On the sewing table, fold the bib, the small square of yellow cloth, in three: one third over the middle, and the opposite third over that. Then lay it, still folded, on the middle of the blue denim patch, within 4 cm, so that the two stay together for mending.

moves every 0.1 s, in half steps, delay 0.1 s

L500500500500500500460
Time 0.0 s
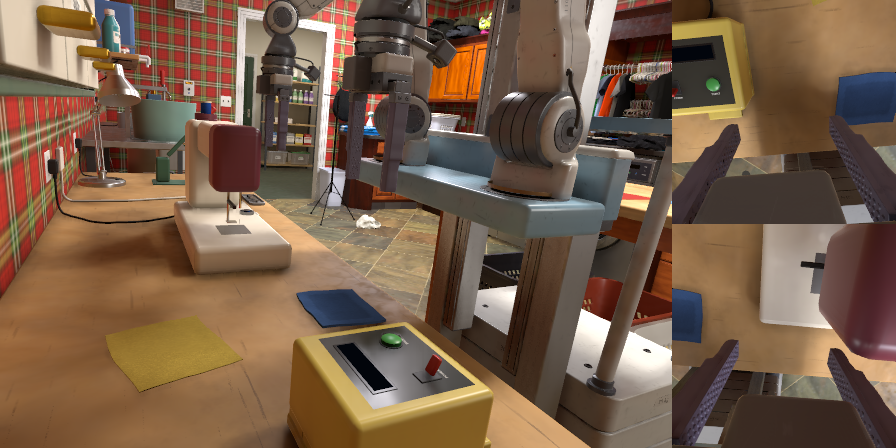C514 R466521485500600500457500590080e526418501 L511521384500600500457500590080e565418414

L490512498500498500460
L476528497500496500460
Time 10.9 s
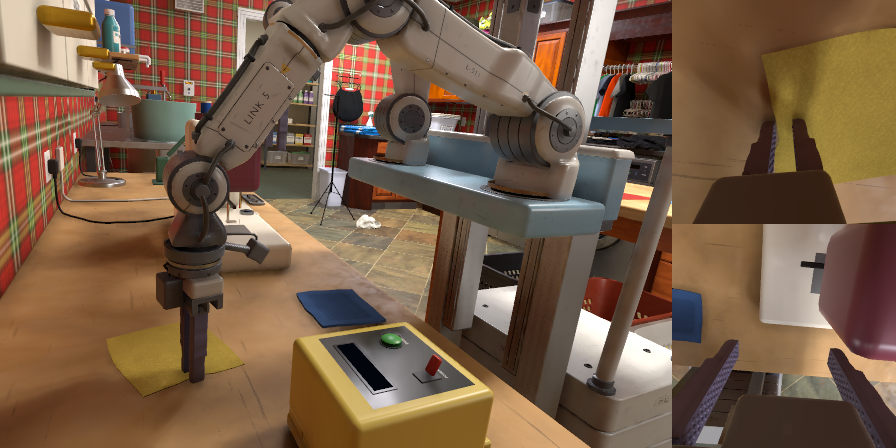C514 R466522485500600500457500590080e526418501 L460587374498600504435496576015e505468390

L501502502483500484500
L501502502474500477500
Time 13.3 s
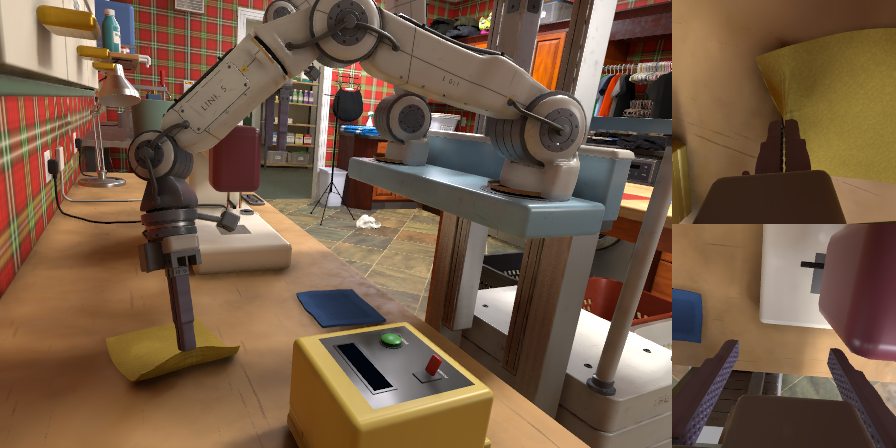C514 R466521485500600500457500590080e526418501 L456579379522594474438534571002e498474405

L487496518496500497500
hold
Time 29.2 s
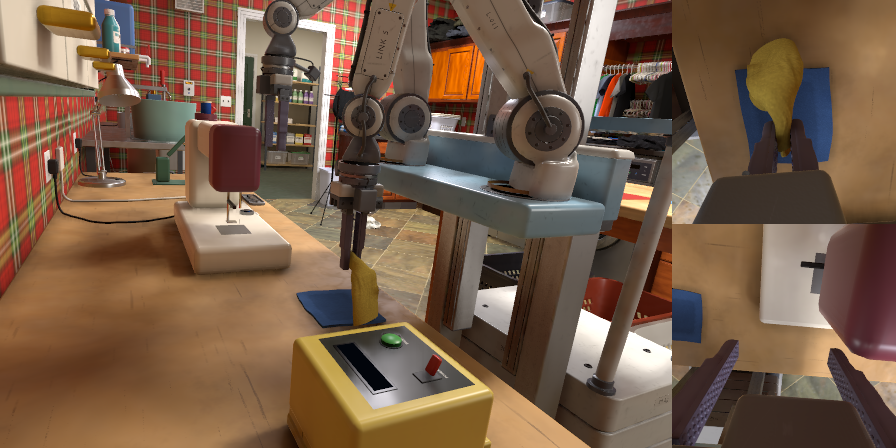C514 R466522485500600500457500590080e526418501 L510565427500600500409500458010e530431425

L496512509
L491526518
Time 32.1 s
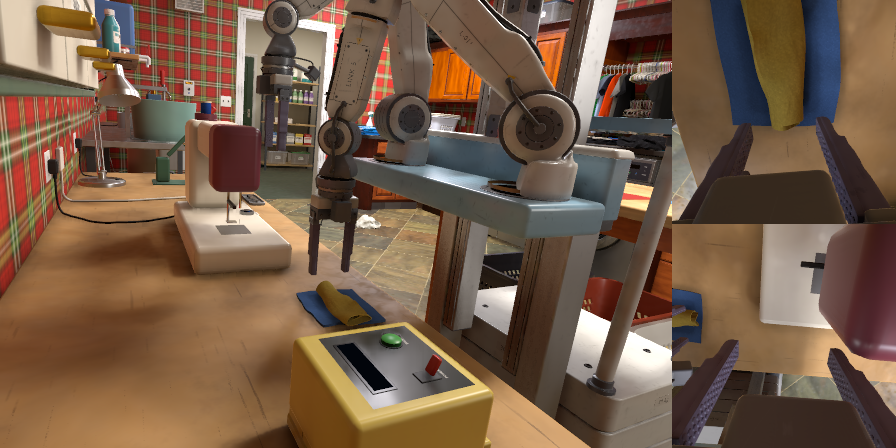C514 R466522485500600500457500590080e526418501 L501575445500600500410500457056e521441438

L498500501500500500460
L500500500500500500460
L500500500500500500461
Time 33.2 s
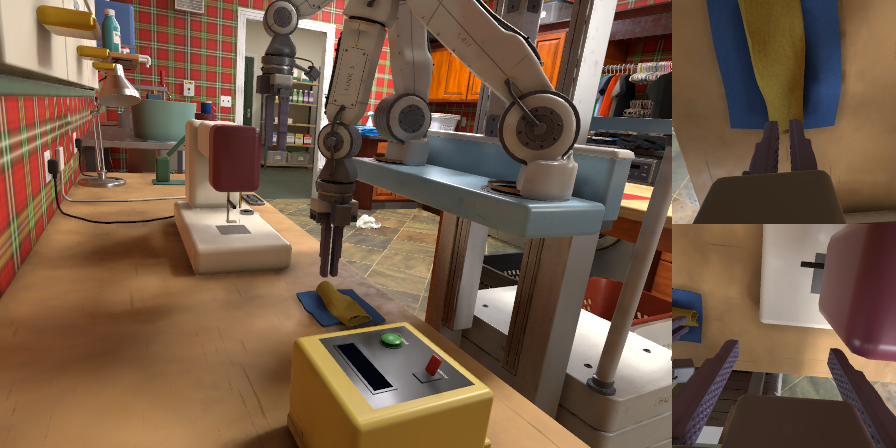C514 R466522485500600500457500590080e526418501 L501577445500600500409500458009e519442439

L502540499
L500530500500500500497
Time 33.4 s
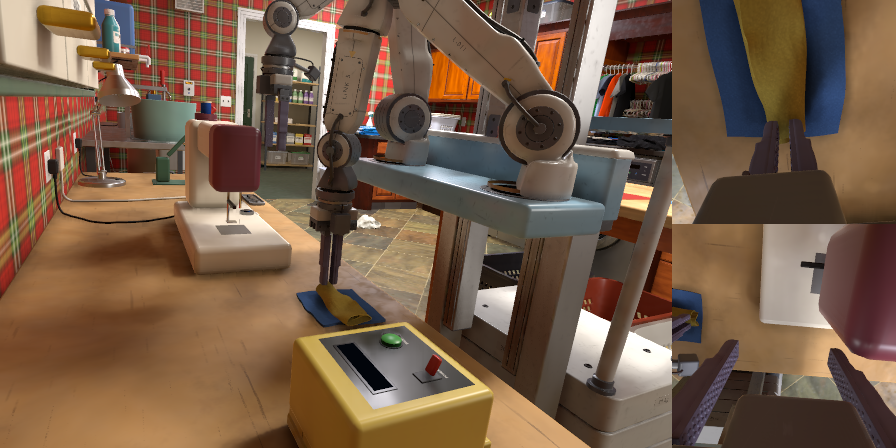C514 R466522485500600500457500590080e526418501 L501581445500600500409500458009e516446440

L500520500
L500512500
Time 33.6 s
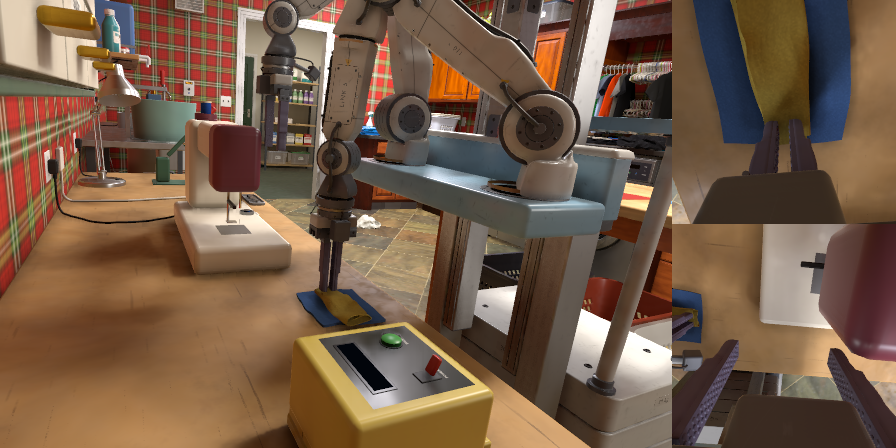C514 R466521485500600500457500590080e526418501 L501584445500600500409500458009e514448440

L500506500500500500507
hold
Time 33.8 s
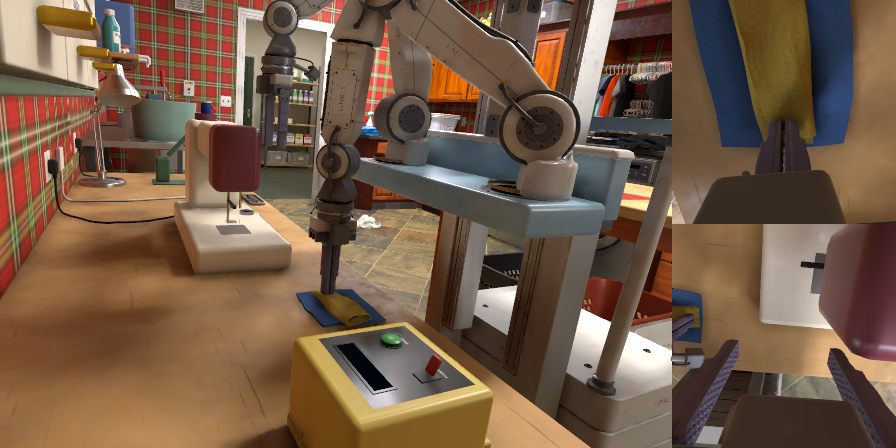C514 R466522485500600500457500590080e526418501 L501585445500600500409500458002e514449441

hold
hold
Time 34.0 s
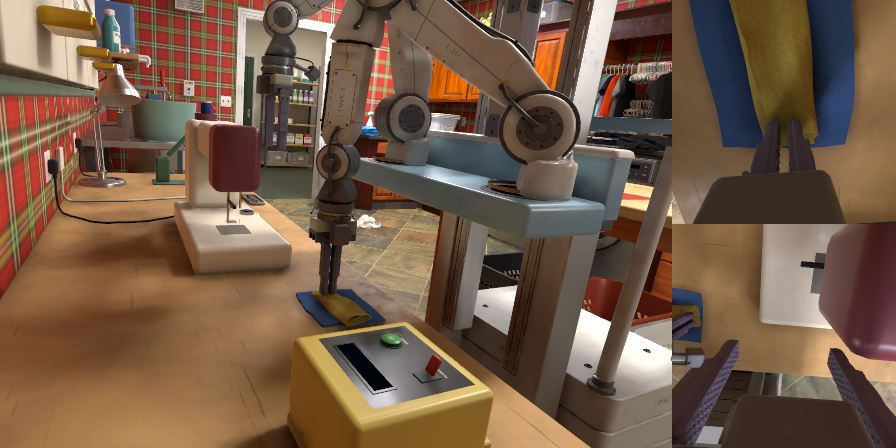C514 R466522485500600500457500590080e526418501 L501585445500600500409500458007e513449441

hold
L500500500500500500516
hold
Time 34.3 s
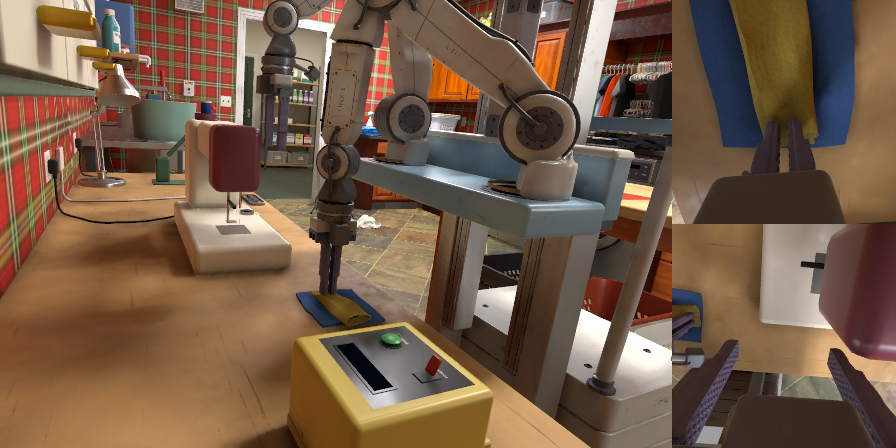C514 R466522485500600500457500590080e526418501 L501585445500600500409500458007e513449441

hold
hold
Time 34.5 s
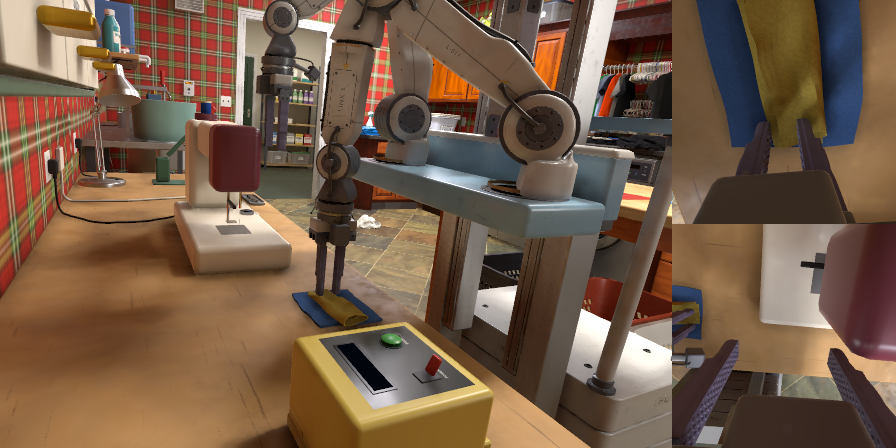C514 R466522485500600500457500590080e526418501 L501585445500600500409500458023e513449441

L500480500
L500440500500498500500
L500424500
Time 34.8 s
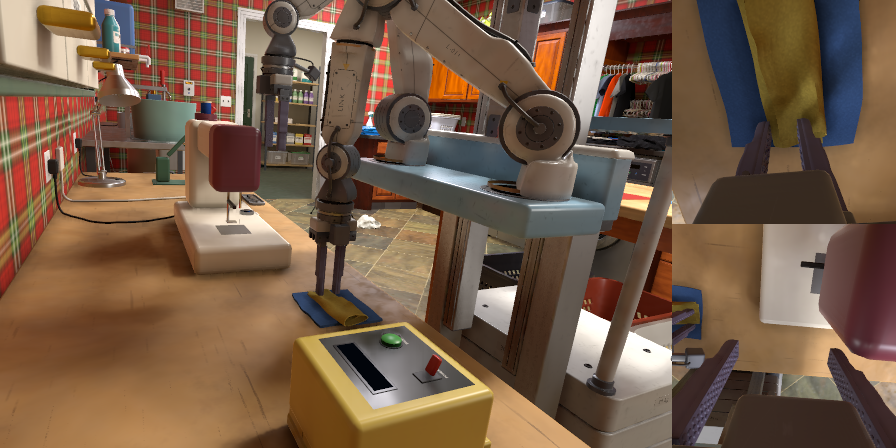C514 R466522485500600500457500590080e526418501 L501585445500600500409500458023e514449441

L500442500
L502476499
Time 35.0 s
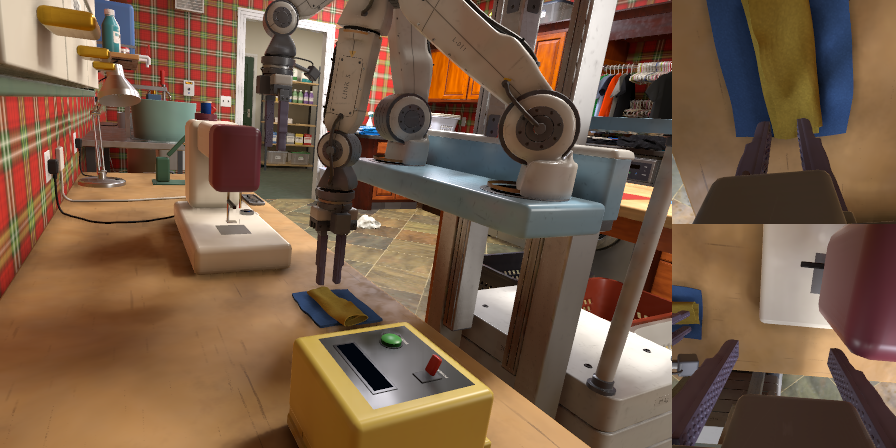C514 R466521485500600500457500590080e526418501 L501578445500600500410500457023e519443439

hold
hold
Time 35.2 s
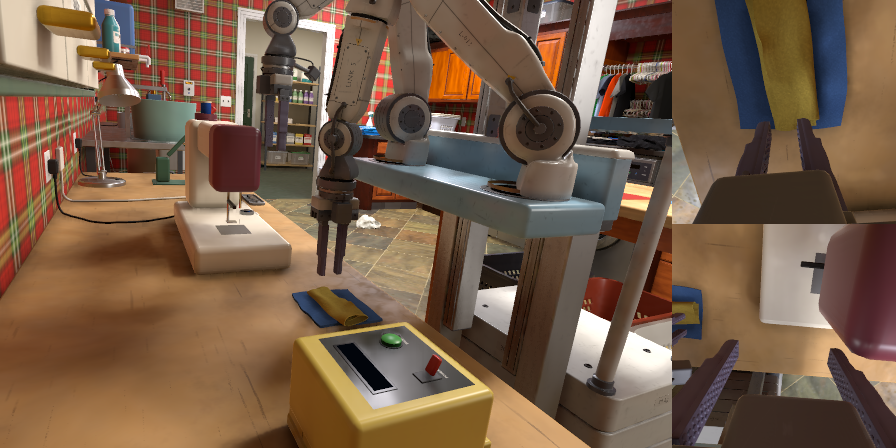C514 R466522485500600500457500590080e526418501 L501575445500600500410500457023e521441438

hold
L505478497500500500540
L513454495500500500540
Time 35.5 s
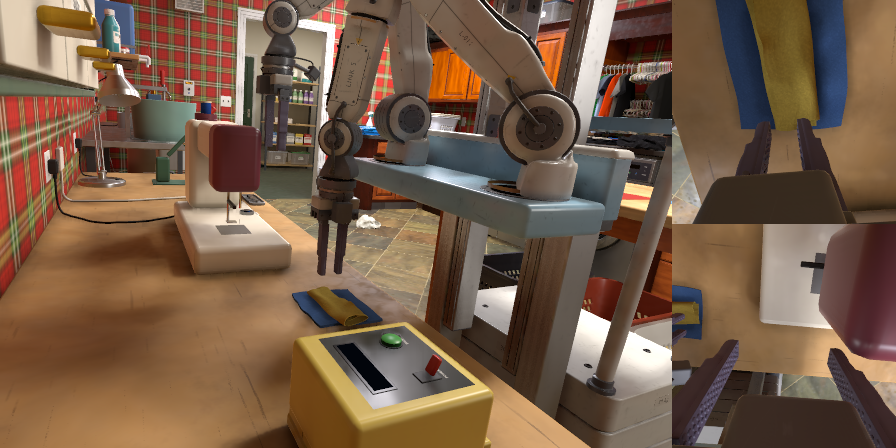C514 R466522485500600500457500590080e526418501 L502575445500600500410500457023e521441438

L522422491501500502540
L528406489500500500519
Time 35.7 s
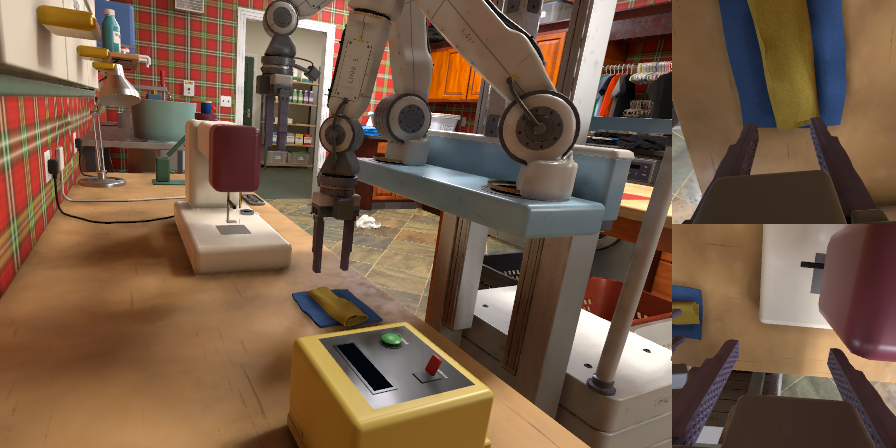C514 R466522485500600500457500590080e526418501 L503570444500600500410500457064e526435436

L527410490
L523428492
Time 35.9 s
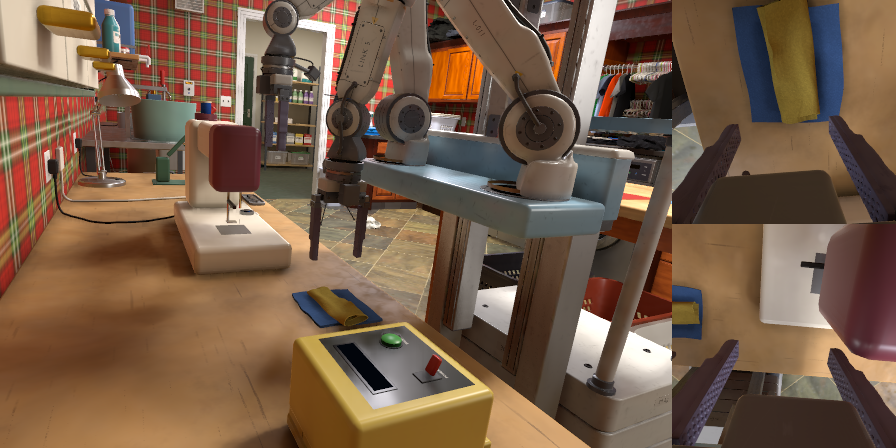C514 R466522485500600500457500590080e526418501 L505562443499600500410499457080e534429433

L515458494
hold
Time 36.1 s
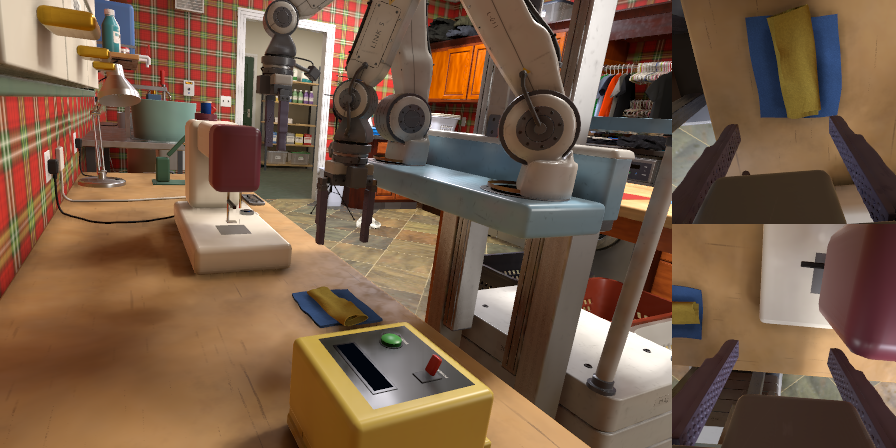C514 R466522485500600500457500590080e526418501 L507556443500600500410500457080e539426432

hold
hold
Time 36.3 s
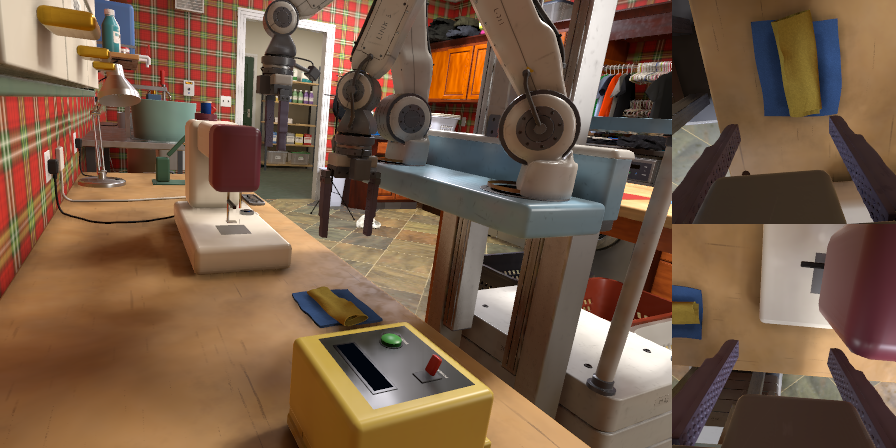C514 R466522485500600500457500590080e526418501 L508555442500600500410500457080e540426431

hold
hold
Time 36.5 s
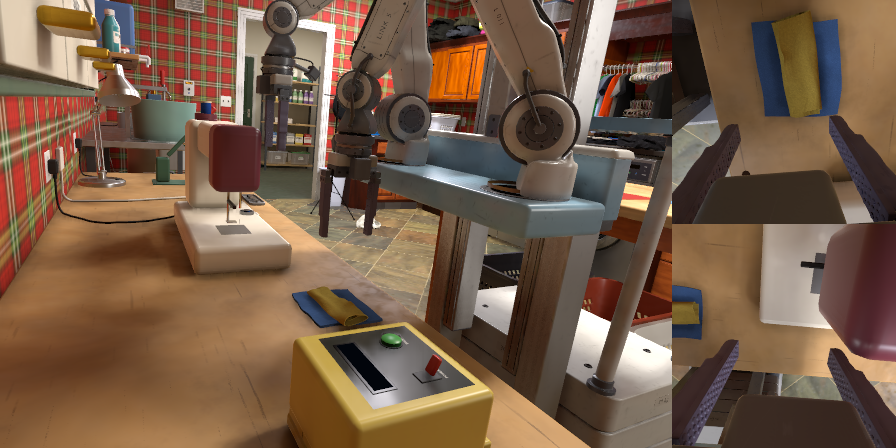C514 R466522485500600500457500590080e526418501 L508555442500600500410500457080e540426432

hold
hold
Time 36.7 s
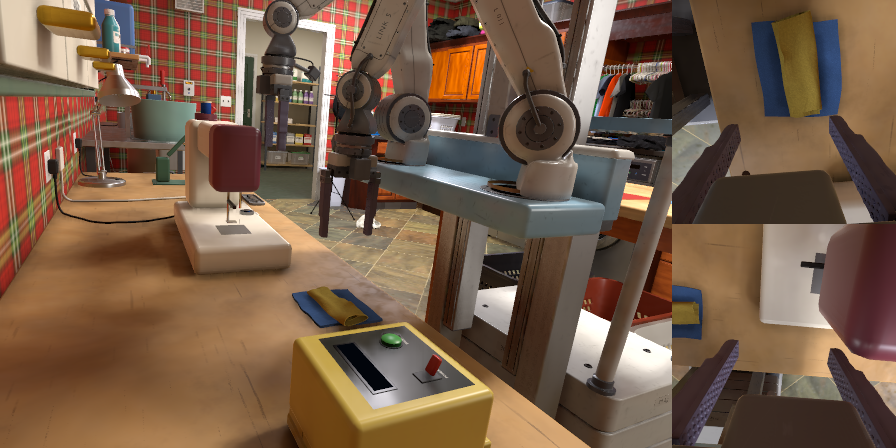C514 R466522485500600500457500590080e526418501 L508555442500600500410500457080e540426432

hold
hold
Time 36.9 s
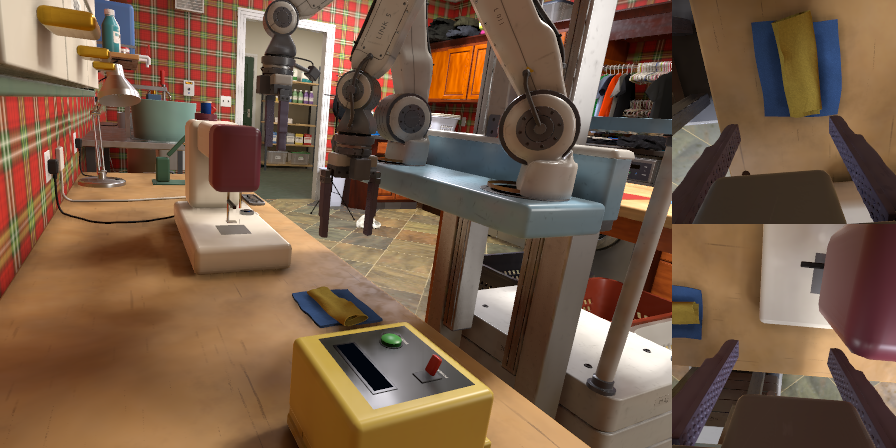C514 R466522485500600500457500590080e526418501 L508555442500600500410500457080e540426432

hold
hold
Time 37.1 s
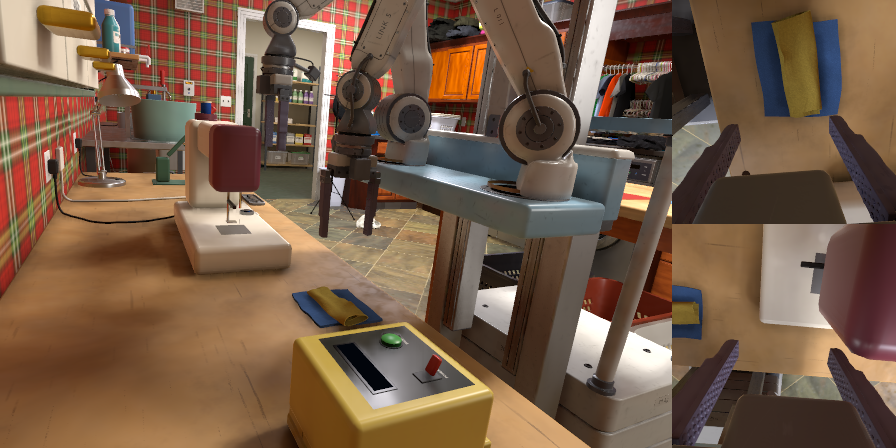C514 R466522485500600500457500590080e526418501 L508555442500600500410500457080e540426432

done
